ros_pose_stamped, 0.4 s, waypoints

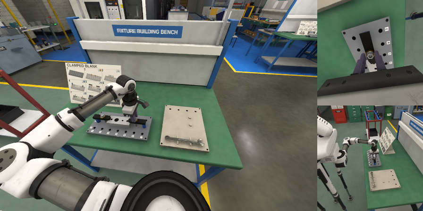R 613 200 84, 0 0 -100, -100 3 0, 26. Base. Head 8 44. Camera 251 12 555, 71 10 -70, 14 -99 0
pose: {position: {x: 0.6129, y: 0.2003, z: 0.0843}, orientation: {x: 0.696, y: -0.718, z: 0.002, w: 0.001}}
gripper: {position: 0.0261}
base: {forward: 0.0000, left: 0.0000, turn_left: 0.000}
head: {pan: 0.139, tilt: 0.770}

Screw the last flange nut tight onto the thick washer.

pose: {position: {x: 0.6127, y: 0.2003, z: 0.0835}, orientation: {x: 0.939, y: -0.343, z: 0.000, w: 0.000}}
